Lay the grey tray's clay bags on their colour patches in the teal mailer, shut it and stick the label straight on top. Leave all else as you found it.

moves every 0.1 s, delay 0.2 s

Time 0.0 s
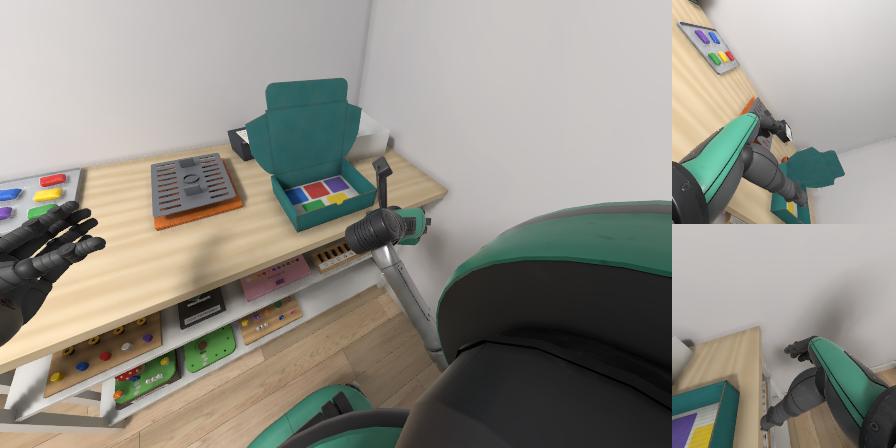C546 R542591348496564577600501504096t515488623i521606624m504606625r487607622l472604602e565605255 L421559300559487579578483439096t515512623i521394624m504394625r487393622l472396602e433600174 E466540

hold
Lm500502500
Li498500500m500519499r500511501l500502501
Li496500500m500544485r500542494l502524507
Li495500500m502554462r502563467l506554496
Lm502539457r503549448l507560468
Li498500500m502516470l505537455
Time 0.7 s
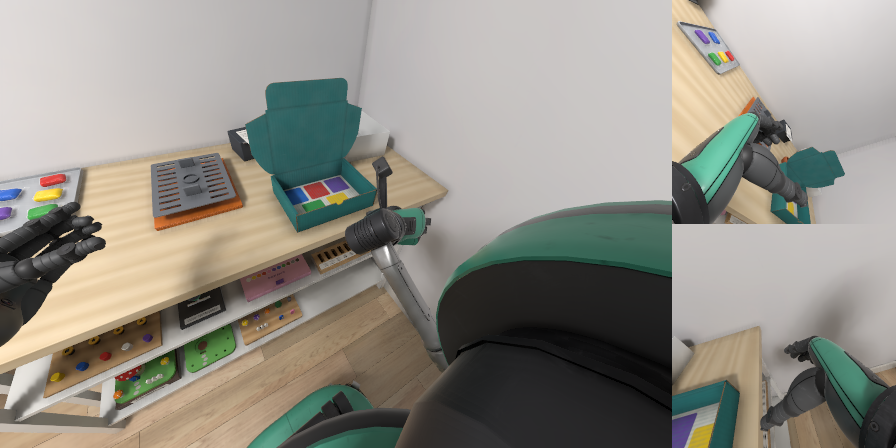C546 R542591348496564577600501504096t515488623i521606624m504606625r487607622l472604602e565605255 L421559300559487579578483439085t515512623i518395624m504430616r487425619l473412608e433600174 E466540

Ll501510466
Lm500501494
Lm500500496r500500498l500498495
L496494498r500499496l501499497
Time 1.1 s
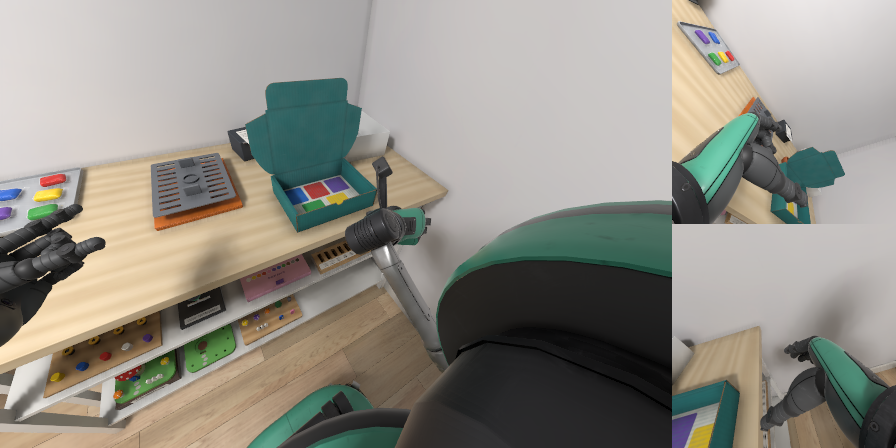C546 R542591348496564577600501504096t515488623i521606624m504606625r487607622l472604602e565605255 L421559300559487579578483439072t515512623i515395624m506456578r490460571l479462564e433600174 E466540

L491484494
L485473489r500500498l500500499
L479466486r500500499
L477462485
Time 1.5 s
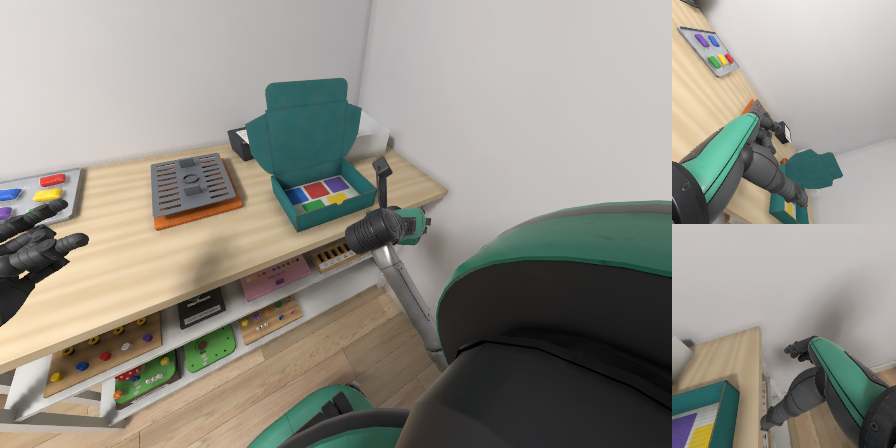C546 R542591348496564577600501504096t515488623i521606624m504606625r487607622l472604602e565605255 L417553297559487580578483439072t515512623i515394624m506456575r490460567l479461560e430599174 E466540

L476460485
L477460484
L477460484
L477461485
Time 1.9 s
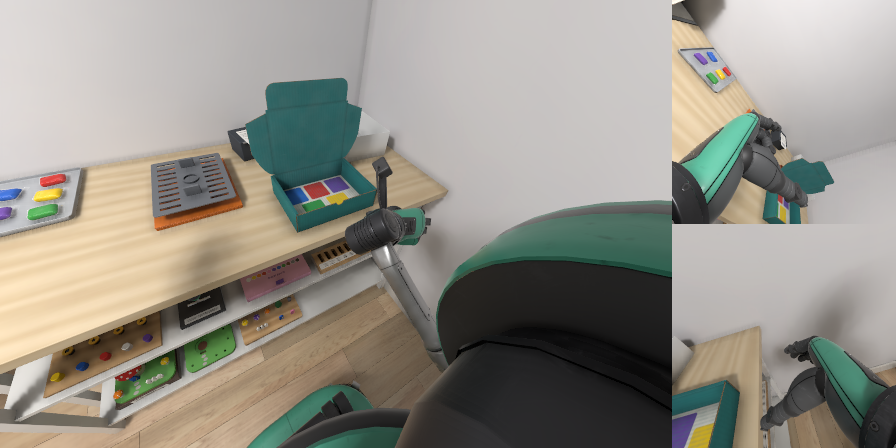C546 R542591348496564577600501504096t515488623i521606624m504606625r487607622l472604602e565605255 L409538292559487579578484439072t515512623i515394624m506456575r490460566l479461560e422596175 E466540

L477462486500500500500
L480468488
L486476490
L492486494
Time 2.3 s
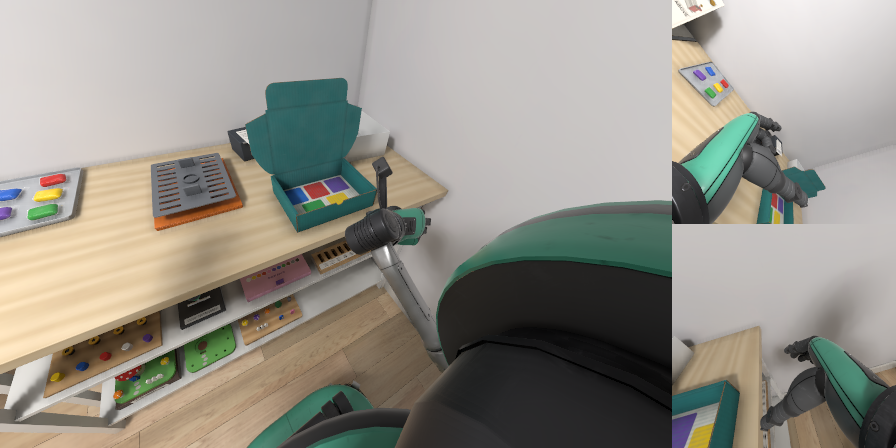C546 R542591348496564577600501504096t515488623i521606624m504606625r487607622l472604602e566605255 L398520285559487579578483439072t515512623i515394624m506456575r490460566l479461560e408588178 E466540

L497494498
hold
hold
B500500499
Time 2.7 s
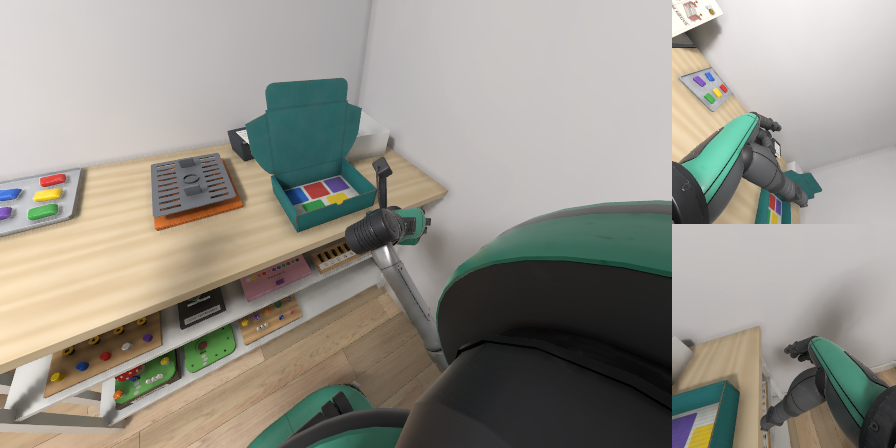C546 R542591348496564577600501504096t515488623i521606624m504606625r487607622l472604602e565605255 L396517283559487579578483439072t515512623i515394624m506456575r490460566l479461560e406586179 E466540

B501502494
B503506485
B505509474
B506512464
B508516455
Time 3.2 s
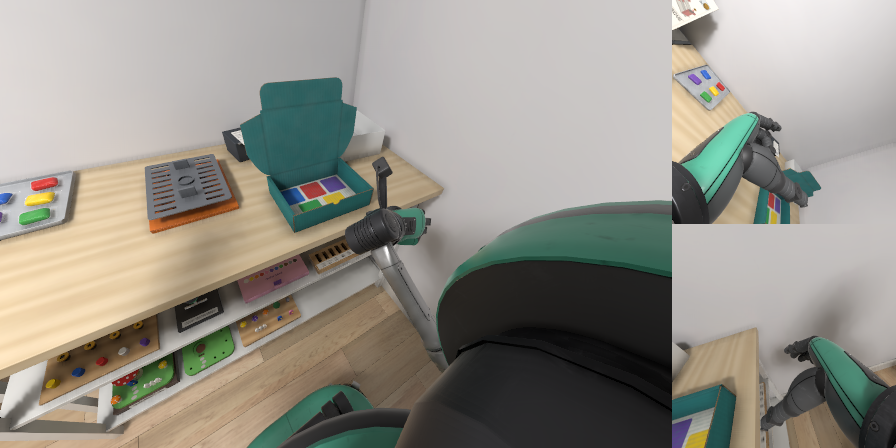C546 R542591348496564577600501504096t515488623i521606624m504606625r487607622l472604602e565605255 L396516283559487579578484439072t515512623i515394624m506456575r490460566l479461560e406586178 E466540

B510519446
B511521439
B513524432
B514526426
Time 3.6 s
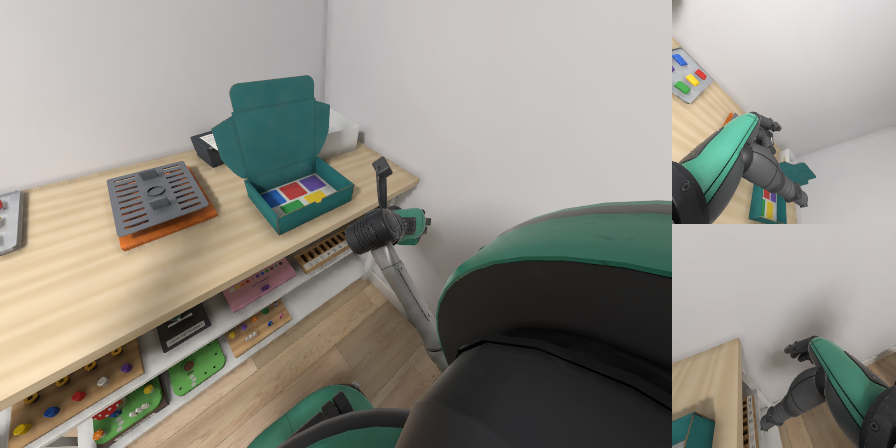C546 R542591349496564577600501504096t515488623i521606624m504606625r487607622l472604602e566605256 L396517283559487579578484439072t515512623i515394624m506456575r490460566l479461560e408586177 E466540

L499500500 B515527422
B515527420
B516528419
B516528419
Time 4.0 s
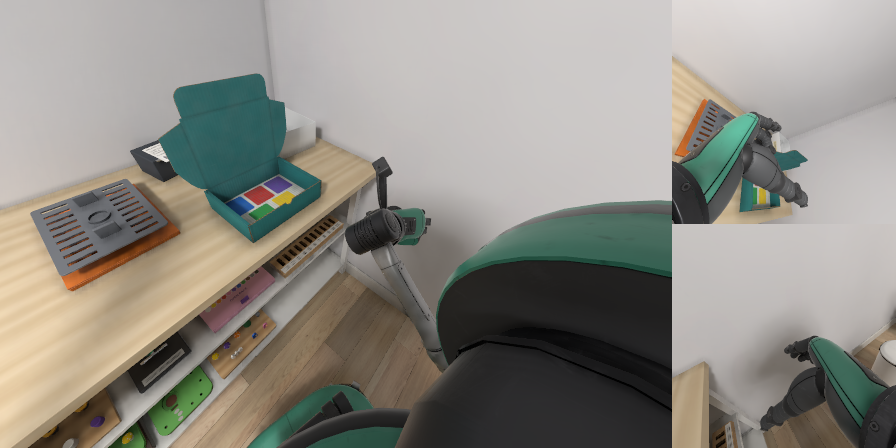C546 R542591349496564577600501504096t515488623i521606624m504606625r487607622l472604602e566605255 L396517283559487579578484439072t515512623i515394624m506456575r490460566l479461560e406586179 E466540

B515527420
B514526423
B514525428
B513523434
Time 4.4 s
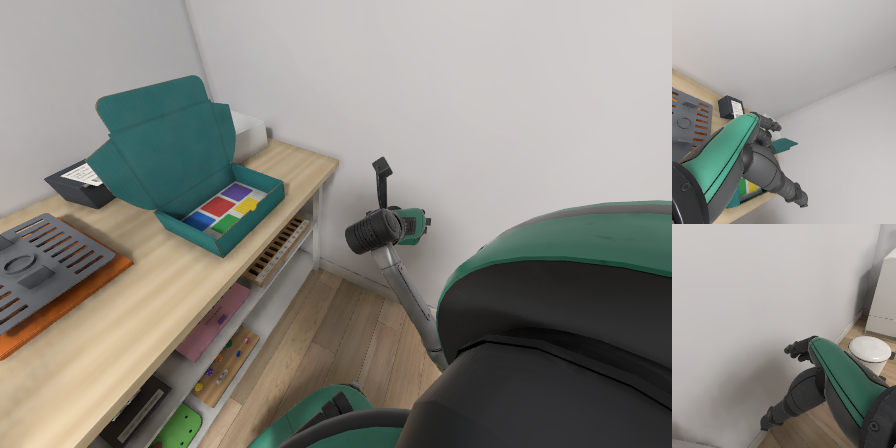C546 R543591348496564577600501504096t515488623i521606624m504606625r487607622l472604602e566605257 L396517283559487579578483439072t515512623i515394624m506456575r490460566l479461560e409586176 E466540

B511520441
B509518448
B508515457
B506512467
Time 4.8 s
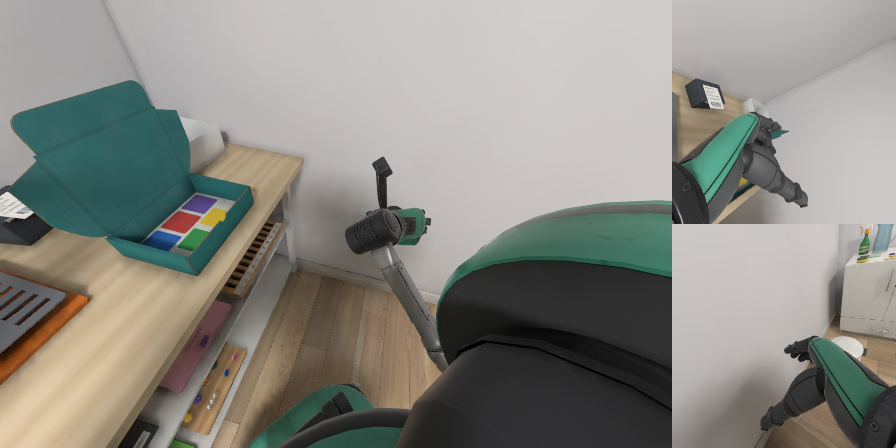C546 R543591348496564577600501504096t515488623i521606624m504606625r487607622l472604602e566605256 L396517283559487579578483439072t515512623i515394624m506456575r490460566l479461560e408586177 E466540

B504508477
B502504488
hold
hold
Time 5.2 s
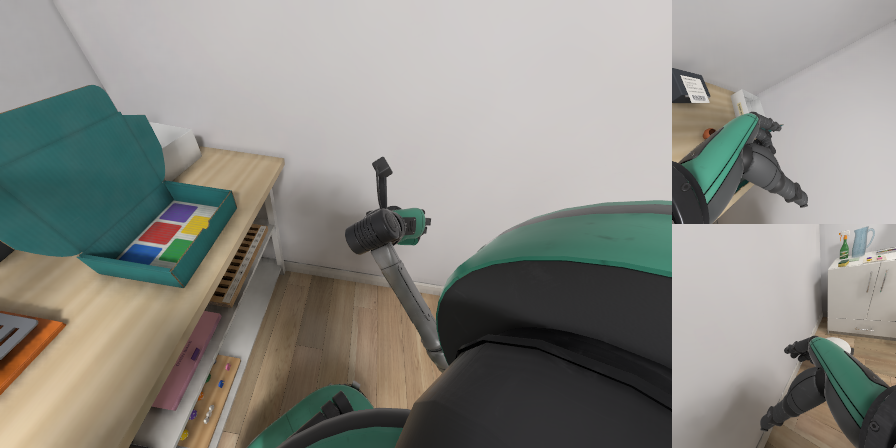C546 R543591348496564577600501504096t515488623i521606624m504606625r487607622l472604602e566605255 L396517283559487579578483439072t515512623i515394624m506456575r490460566l479461560e407586178 E466540

hold
hold
hold
E507500
